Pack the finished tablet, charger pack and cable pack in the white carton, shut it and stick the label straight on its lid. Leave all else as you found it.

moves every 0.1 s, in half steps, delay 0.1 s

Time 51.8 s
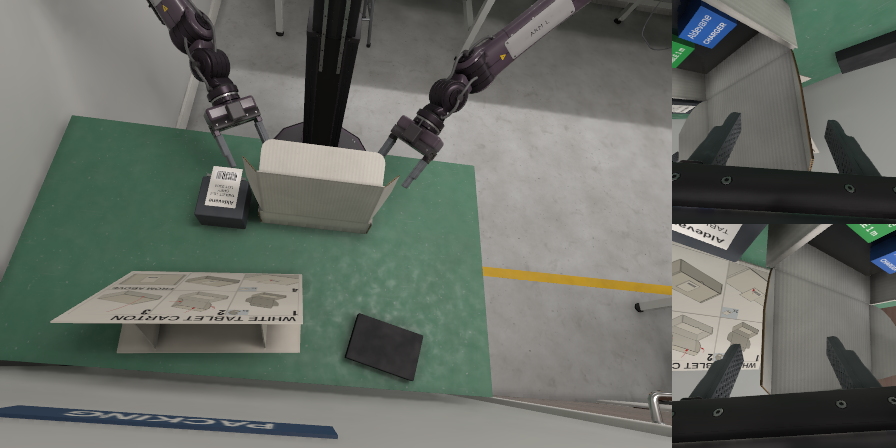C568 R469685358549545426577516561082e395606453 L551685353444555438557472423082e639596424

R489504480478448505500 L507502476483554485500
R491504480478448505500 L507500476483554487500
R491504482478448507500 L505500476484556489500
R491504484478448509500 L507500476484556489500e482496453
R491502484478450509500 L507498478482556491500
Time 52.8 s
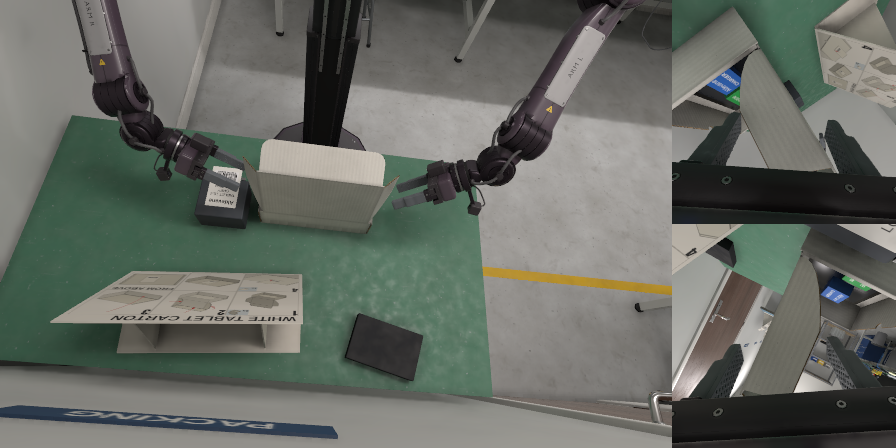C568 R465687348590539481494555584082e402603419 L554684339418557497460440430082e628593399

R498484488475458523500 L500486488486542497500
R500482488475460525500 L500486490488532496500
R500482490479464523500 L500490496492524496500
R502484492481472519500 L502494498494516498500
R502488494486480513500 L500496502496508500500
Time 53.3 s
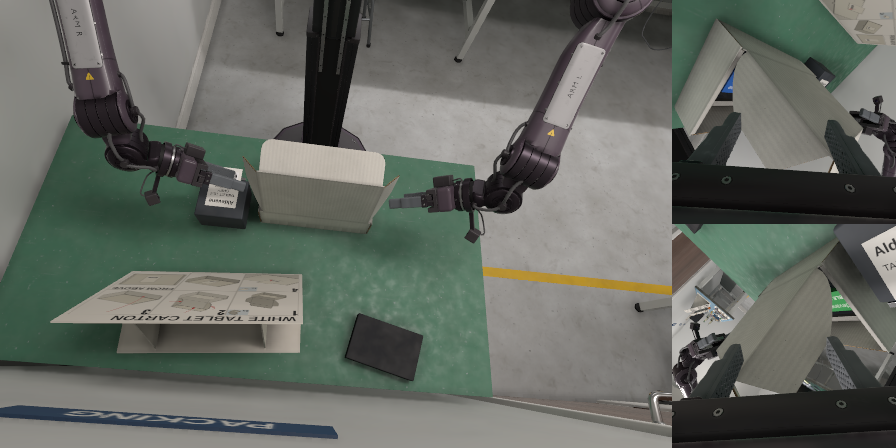C568 R464682343583555504454565560082e407591404 L554681336422560517439435454082e618588388

R502490498492488508500 L500498504
R502494500494494506500
hold
hold
hold
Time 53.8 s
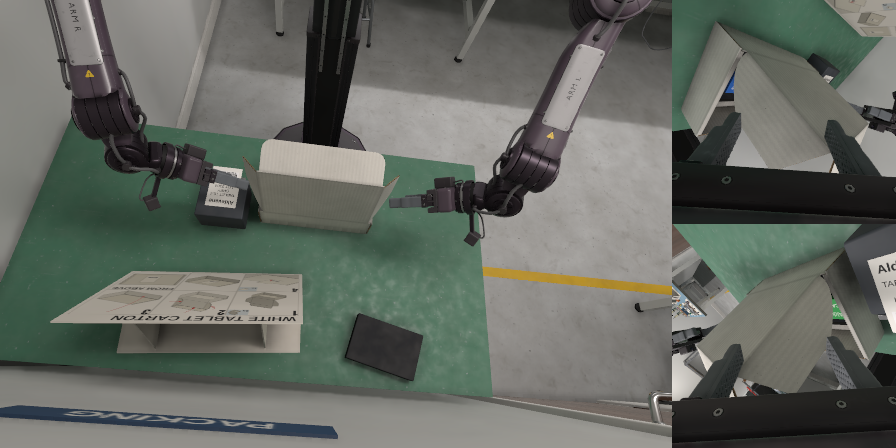C568 R464681342579561507445566552082e407589403 L554681336422560518439434456082e618588387

hold
hold
R502498502 L502496504
hold
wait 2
R520498509494500500500 L480500511494502500500
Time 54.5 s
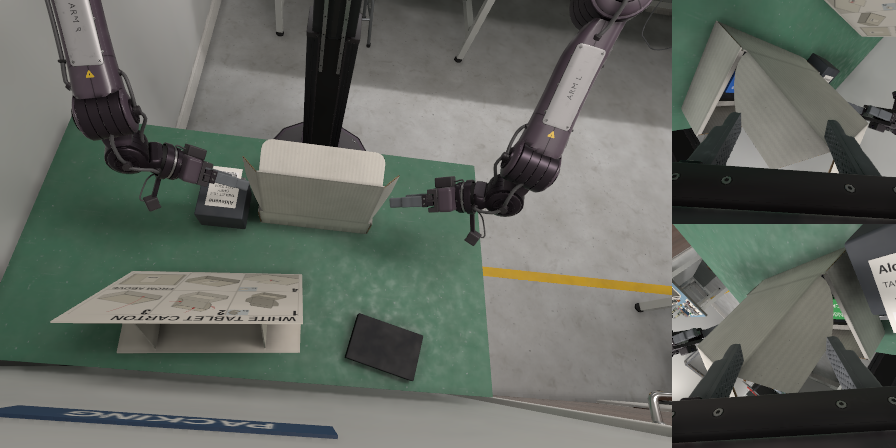C568 R464681342579561507445566552082e407589402 L554681336422560518439434456082e618588387

R539500518488500500500 L463502521488502500500
R535502535482500501500e475500529 L469504537482500501500
R526504543476500501500 L482502545476500503500
R518504543474502501500 L490504544472500503500
R514506537474502501500 L493506536474498503500
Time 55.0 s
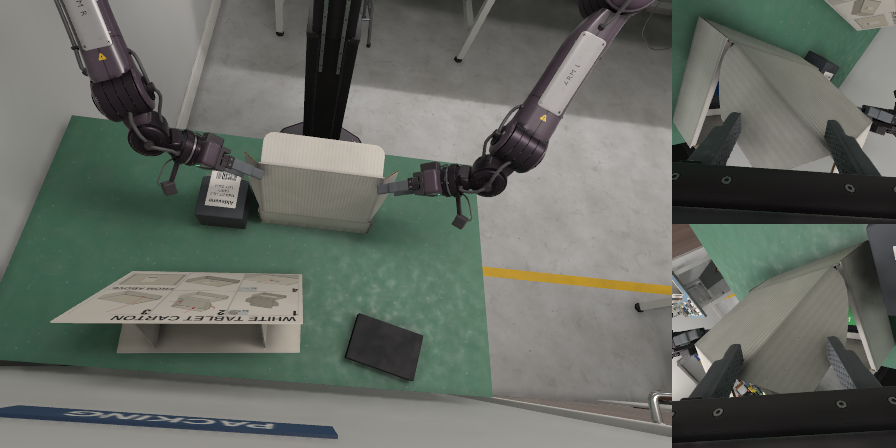C568 R472682350578562495444573539081e399589413 L547682345422562507439426470082e627589396

R517506525480500501500 L489506526480498501500
R525504515486498501500 L479504517486500501500
R530504509492498500500 L474504509492500502500
R532504507494500500500 L472502509494500502500e492504490
R534502507494500500500 L470500511494500500500
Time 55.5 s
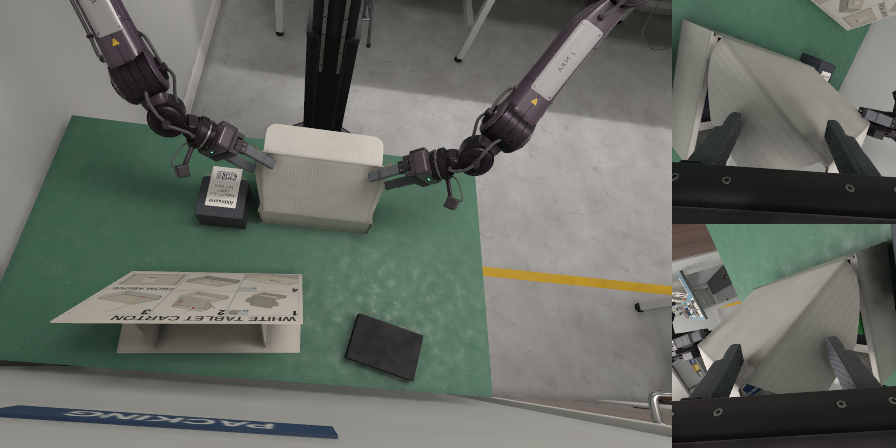C568 R478684353578562487444577530082e398590417 L542684349421561499440423479082e630590400

R530502511494498500500 L472500513494502500500
R525506519492492500500 L481506521492506502500
R519512527490486500500 L487510529490512502500
R516520537486478503500 L493520536486520499500
R514530545484472507500 L496530542484528497500
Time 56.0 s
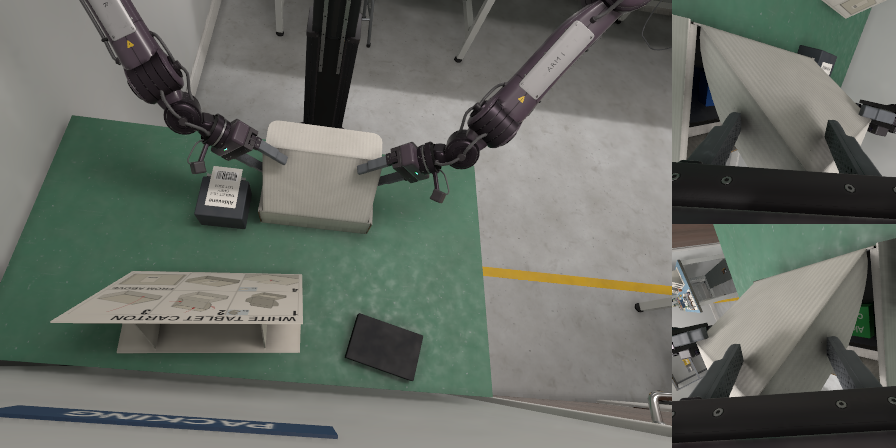C568 R483687359578562489440578517082e399592416 L537687355421562501438422492083e629591399

R514540545486472513500 L498538544484528491500
R514546543489474516500 L496544542485526485500
R511550536493480522500 L495548534489520478500
R509550530497486526500 L497548526493512476500
R507542520499494522500 L499540518497504478500
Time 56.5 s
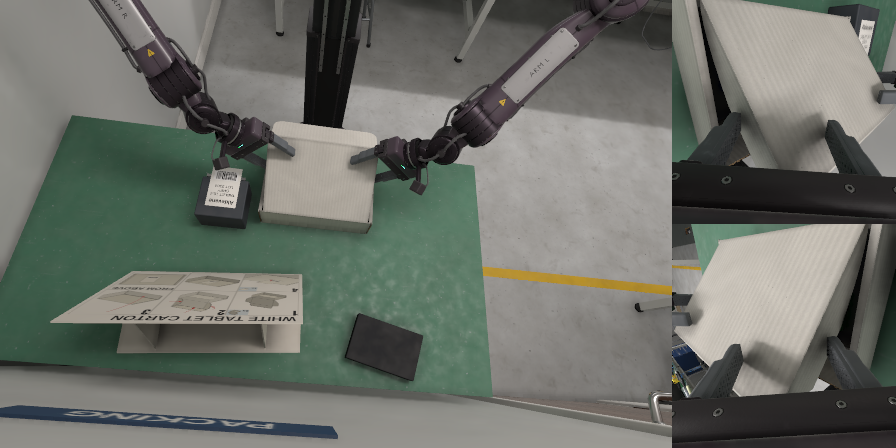C568 R485699368566575498425566497082e403594411 L537699365434575509427434515082e624593394

R503528514501498516500 L500530512499500484500
R484506511 L514516505500498492500
R464486507502500502460 L530508499
R446474508500502500460e475470519 L538504494
R440468510500506496460 L536504495502498498500
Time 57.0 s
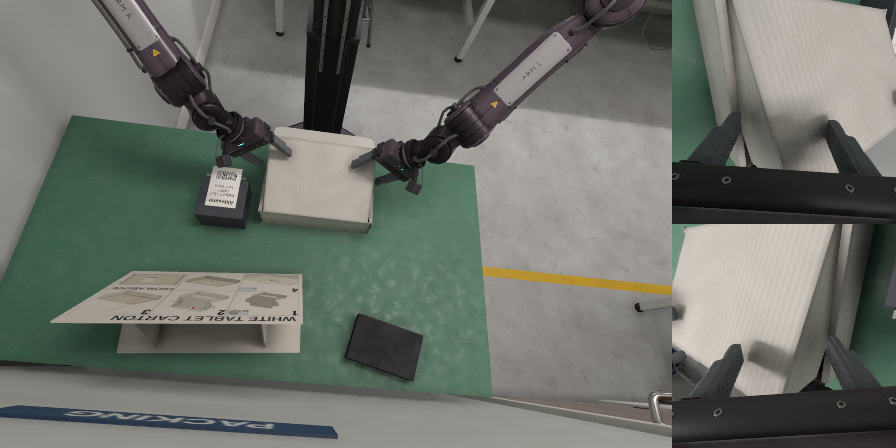C568 R478700370561580498420561497076e400591412 L542704365440579508422439515083e624593394

R461476520504514490460 L522502497
R485486529507524486460 L510502500
R495488534507528484460
R497488534507528482467
R497488532505528482500
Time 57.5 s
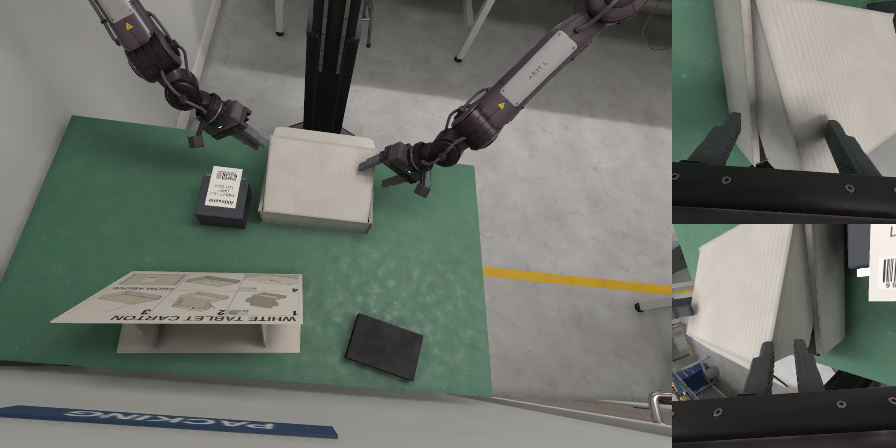C568 R473695378569571489431570517004e393588426 L545704364440580508422439513083e624592395

R497488532505528482500
R499488532507528482500
R501490532507530482500
R507492532505530482500
R513492531505528482500
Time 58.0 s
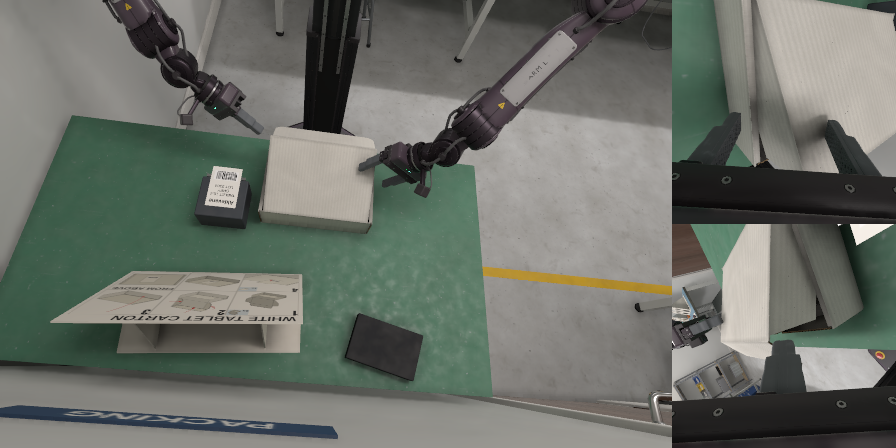C568 R473693386575560472452579538000e389588437 L545704364440580508422439513082e624592395

R515494529507528482500
R517496529507528482500
R517496527505528484500
R515494527505526486500
R513496522504520488500
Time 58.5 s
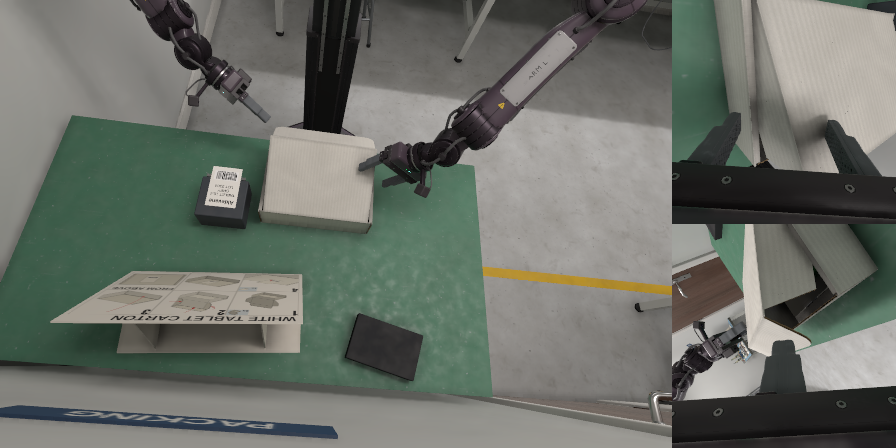C568 R477692394575550456477582553000e390592442 L545704364440580508422439513082e624592395

R509498516502514492500
R504498508502506496500 L500500502
hold
hold
hold
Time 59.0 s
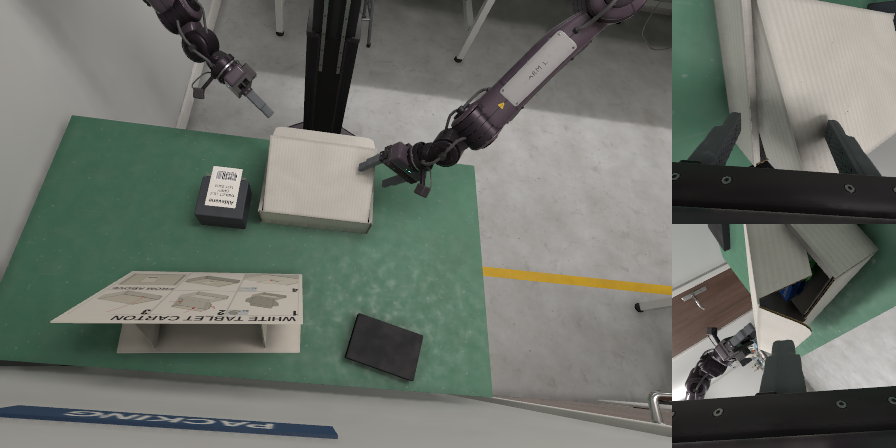C568 R478691396574547452484582555000e390593443 L545704364440580508422439513082e624592395

hold
R522508501 L500500500
R546516498e517534475
R562516498e523542471
R566514495e525544473
R560518492 L502500500
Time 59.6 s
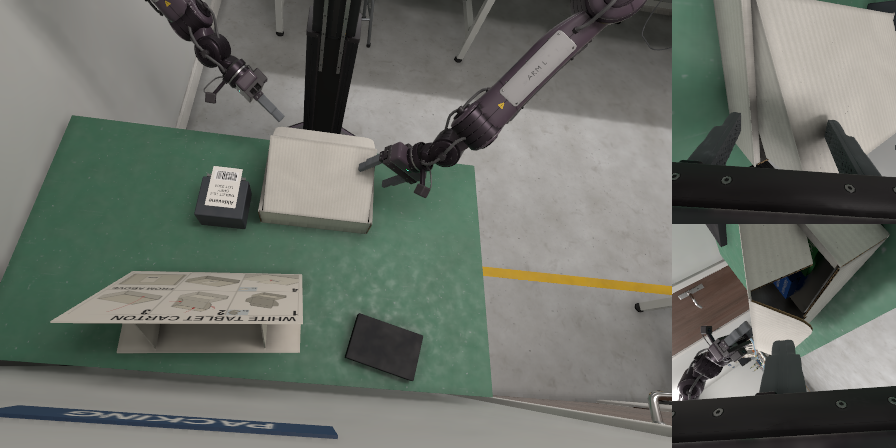C568 R488695395574547452484582555000e395602438 L544704364440580508422439513082e624593395

R546526488
R528530487 L500500502
R512534488 L500502502498500500500
R501540484 L498502504496502500500
R497544484 L500504504494500500500
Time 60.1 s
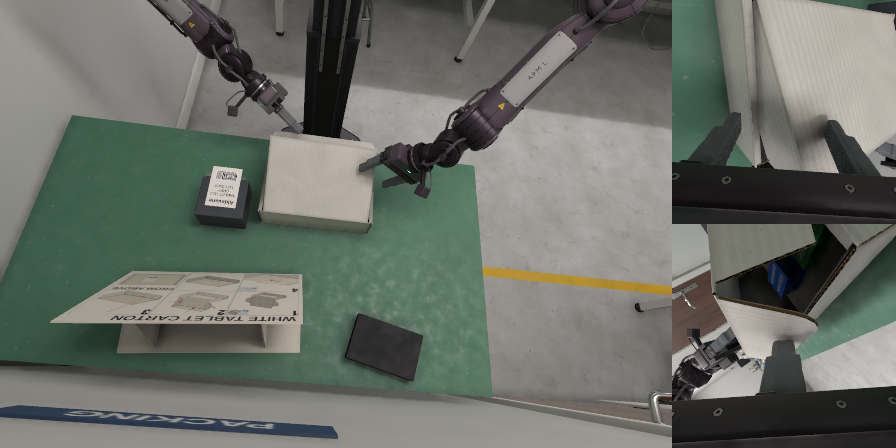C568 R497703391574547452484582555000e401611434 L545705364440580507422440514082e624593395

R495536480 L500506504492500500500
R497524478 L502510504490500500500
R497516484 L502512504488500500500
R498508494 L502514506486500501500
R498502500 L502516506486500501500
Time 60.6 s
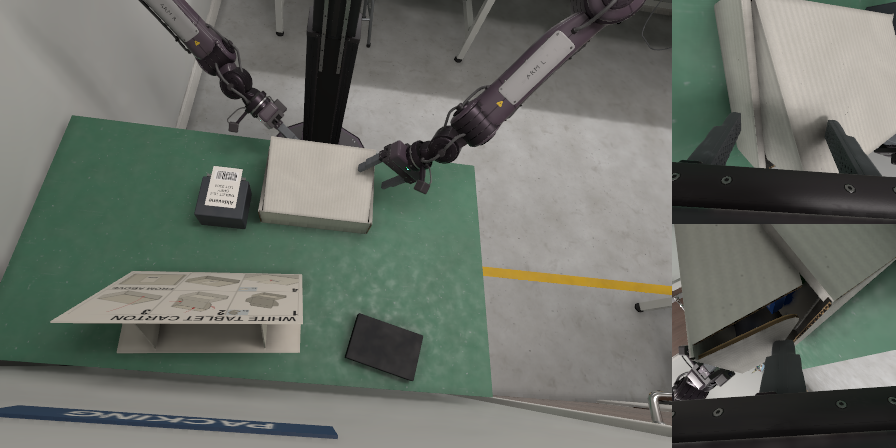C568 R496711387574547452484582555000e405615432 L545707364439579500422440520083e626594398

R500496502 L502518508486500499500
R500496504 L500520508486500499500
R498494506 L500522508484502499500
R487488519 L502518506486502499500
R475482533 L502514506490500498500
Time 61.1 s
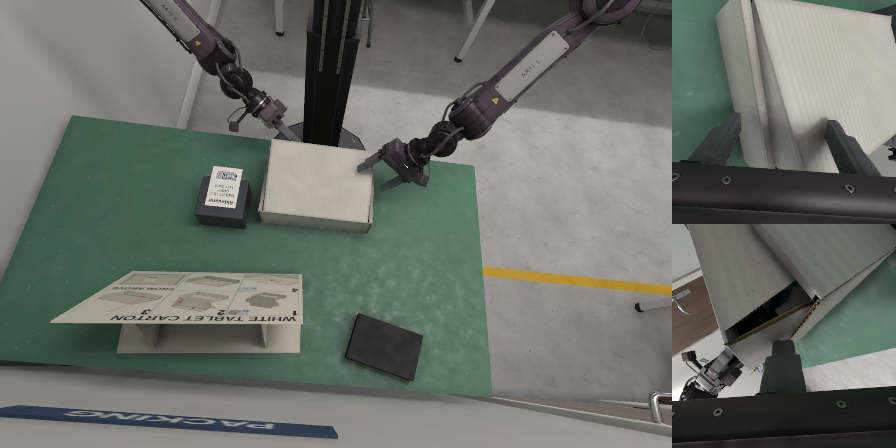C568 R496711388574547452484582555000e404614434 L545711365438578489423443528083e626597400

R468482545 L500514504488500498500
R468480545498498498526 L500516504486502501500
R475484535496494498500 L500518504482502501500e492514500
R485492521494488496500 L502520504480500501500
R486498513490482492500 L500522502482500501500
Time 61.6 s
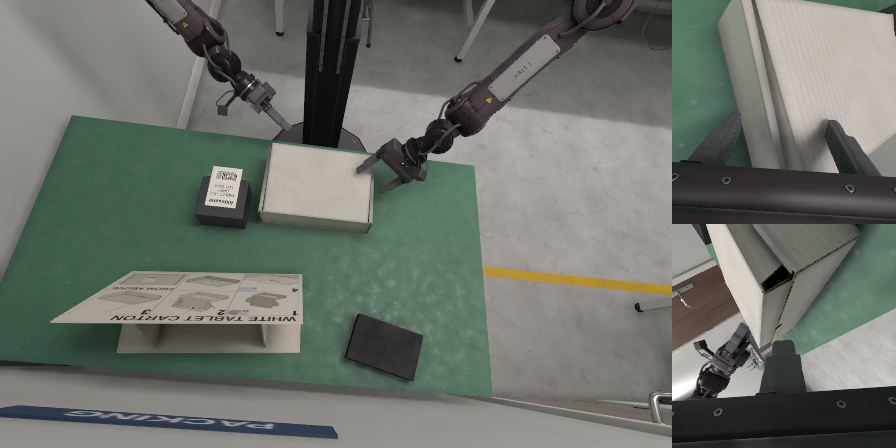C568 R488706398576546453483583553006e398609438 L545715366437575479424446536082e626601402

R482504511488476488500 L500520500484500499500
R476510505483474487500 L500512500486500501500
R468514499479474487500 L500508500490500500500
R464516495477482487500 L500506502
R464518489477490487500 L500500500
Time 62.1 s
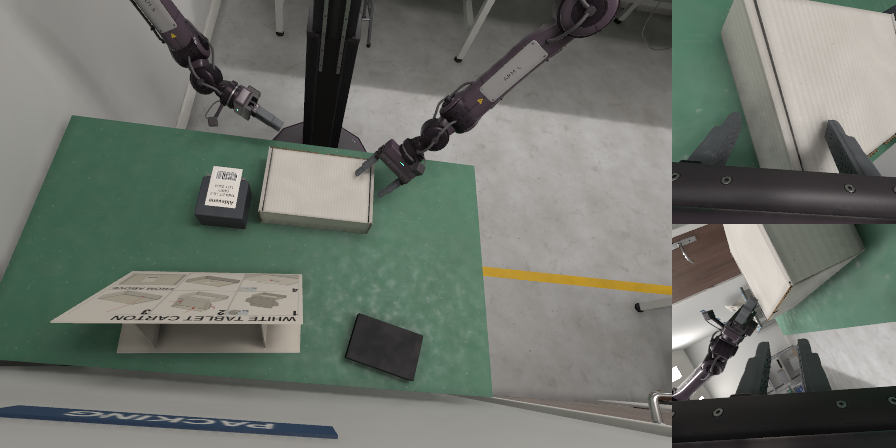C568 R481709399589530466482592535026e402613436 L545719365437571469424450541082e624605404

R467516485477500487500 L502482502
R467512481477510487500 L506462502502500500460
R469508481480516489500 L520452499502500500460
R471506479482522493500 L534450499500500500460
R473502477484530493500 L536458499
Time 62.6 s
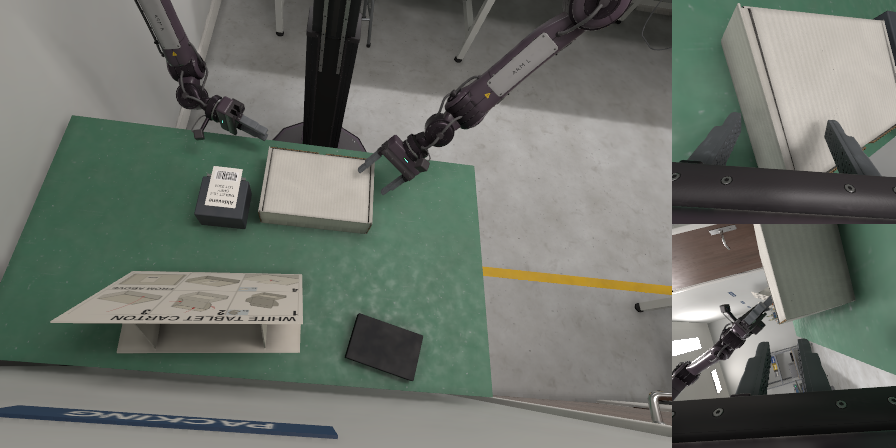C568 R472713394589512457494599516026e413626446 L548711365437572470423450541082e631597406

R473498477484534493500 L530470499
R471496477486540495500 L518484499502500500460
R469492473488544494500 L506496502502500500460
R465488473490548496500e544522538 L498498500500502500460
R465486473492552498500
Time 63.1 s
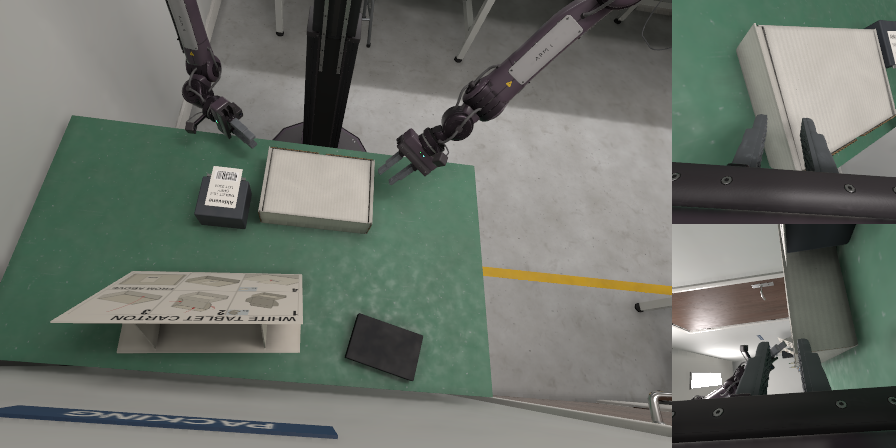C568 R463712387569500427503600503026e426634458 L553706365437572471424450541018e634593408

R463484475496554500500
R463482477498552502500 L500500504
R465482483500544502500
R471484487502536502500
R478488491502526504500
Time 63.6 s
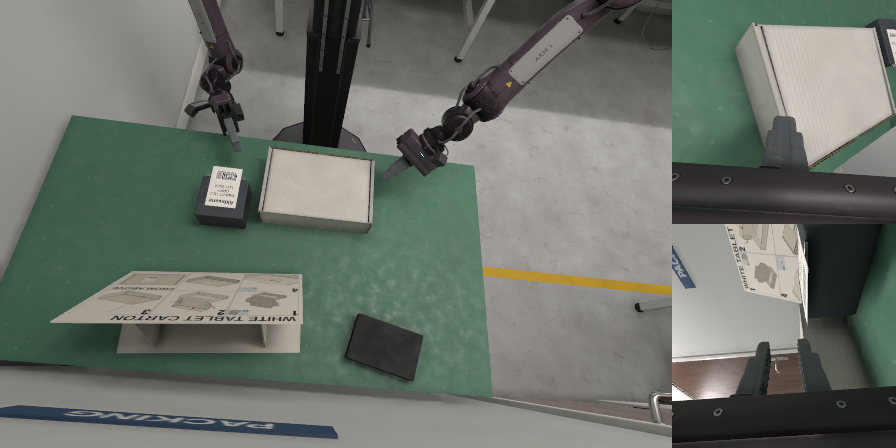C568 R454708382530499405502600499026e428634466 L553706365437572471424450541000e634593408

R486494495502516502500
R494496498500508500500
R498498500
hold
hold
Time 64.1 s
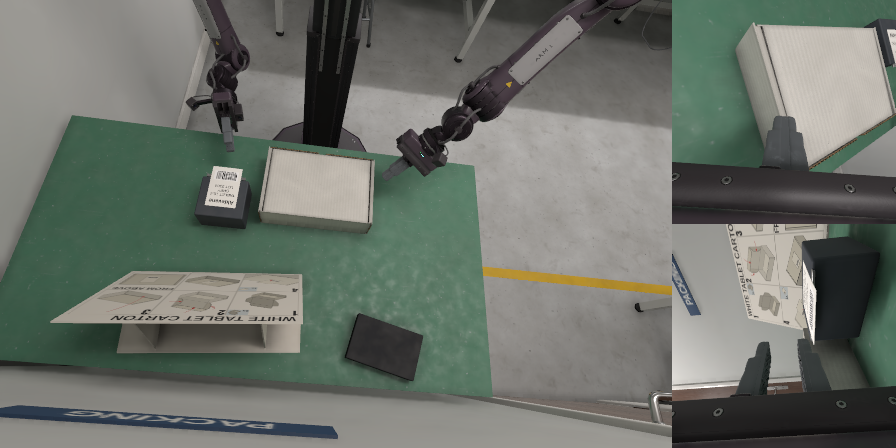C568 R451706380519500402500600500026e428634467 L553706365437572471424450541000e634593408

hold
hold
hold
R498500500
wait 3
R500512494
R497526484
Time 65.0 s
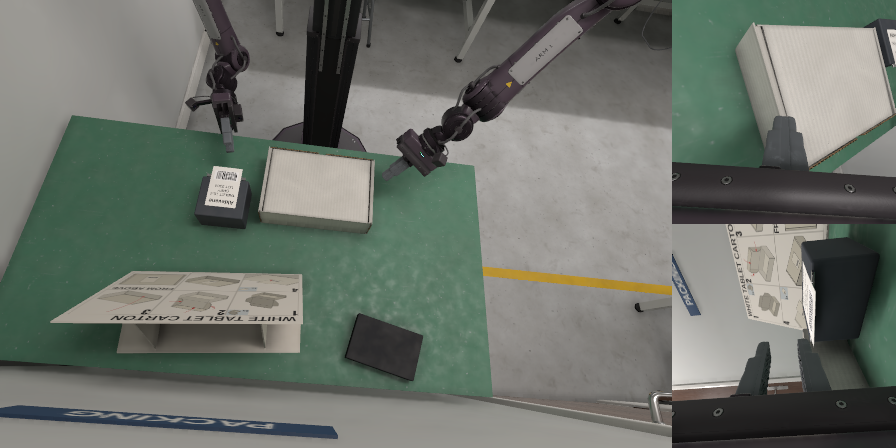C568 R451707380519500402500600500026e429635466 L553706365437572471424450541000e634593408

R497534474
R499536472
R499526470
R499512470
R497504474
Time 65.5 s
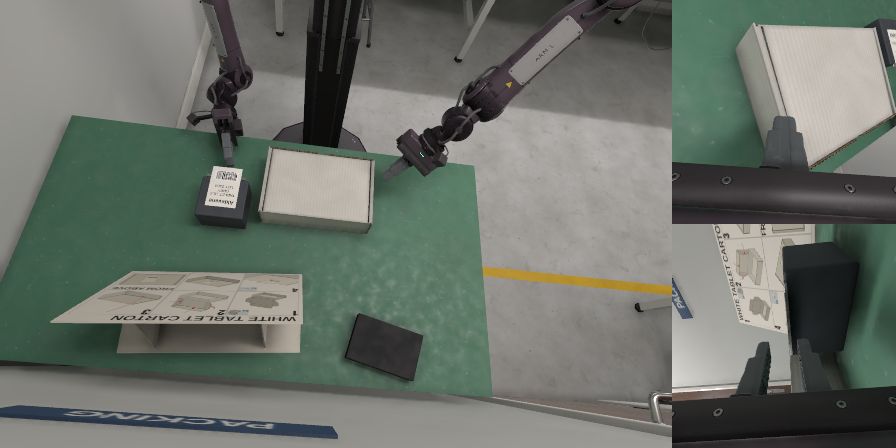C568 R451715372519500402500600500026e441640458 L553706365437572471424450541000e634593408

R495502480
R498498488
hold
hold
R500500502500500500474
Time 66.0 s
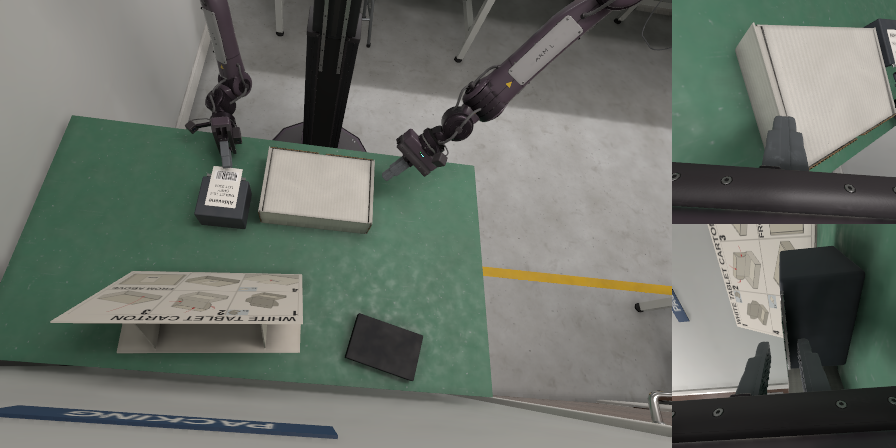C568 R450715368519500402500600500026e441640456 L553706365437572471424450541000e634593408

hold
hold
hold
hold
hold
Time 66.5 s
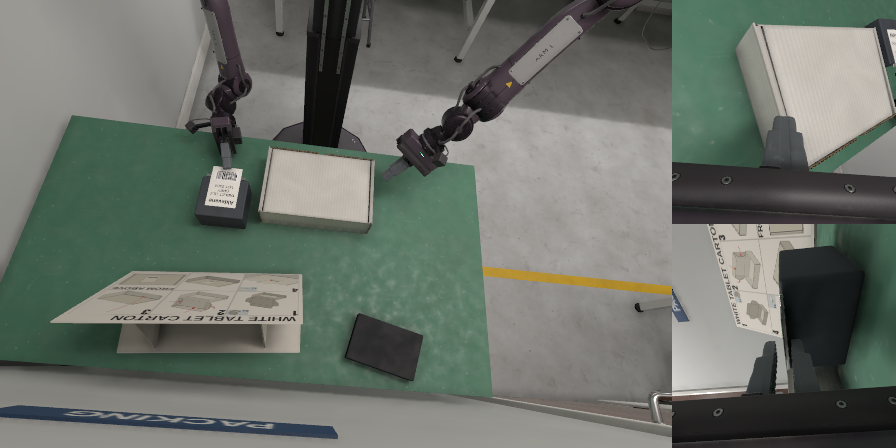C568 R450715368519500402500600500000e441640456 L553706365437572471424450541000e634593408

hold
hold
hold
hold
R498478504
R498456506
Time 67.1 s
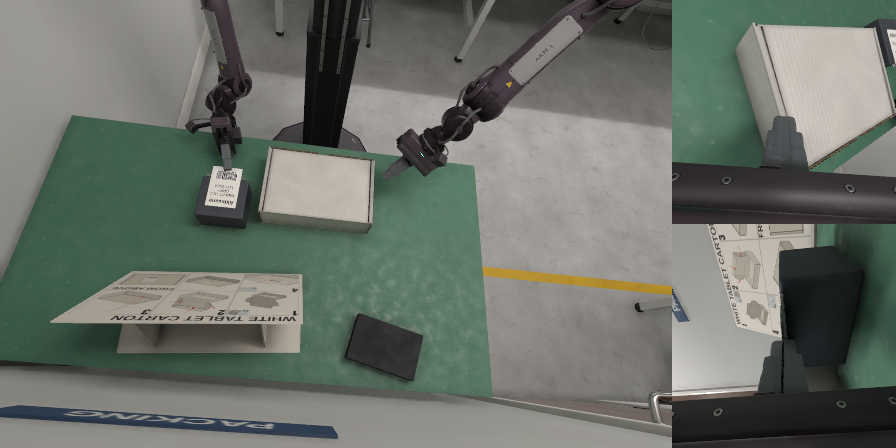C568 R450715368519500402500600500000e438639457 L553706365437572471424450541000e634593408

R498444510500500500500
R500442508 L496498502500498500500
R504452506 L490498498502496502500
R514464503 L482496493504496502500
R538476502 L473494487506494502500
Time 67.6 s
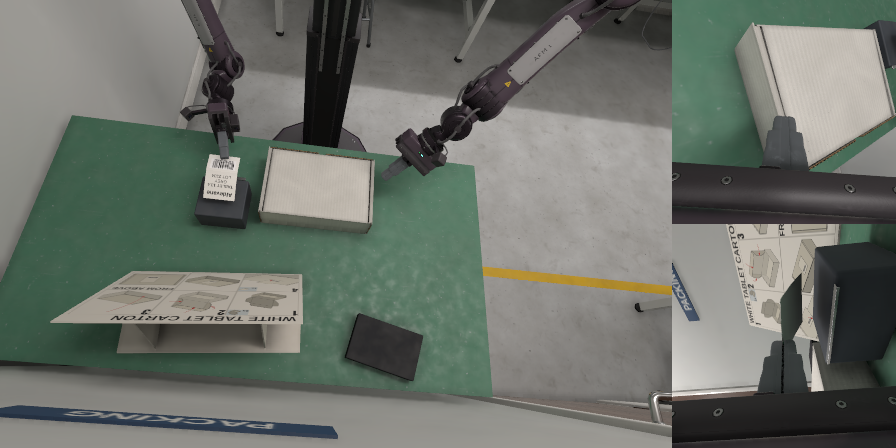C568 R451701369519500402500600500000e421631462 L552706364437572471423449539000e633594407

R560482502500502498500e506504494 L467492483508490504500
R580488503502502498500 L459490482510488506500
R590494504504502500500 L453490480510486506500
R596496506508502500500 L449490480512486506500
R596496506514502499500 L447488478512486506500
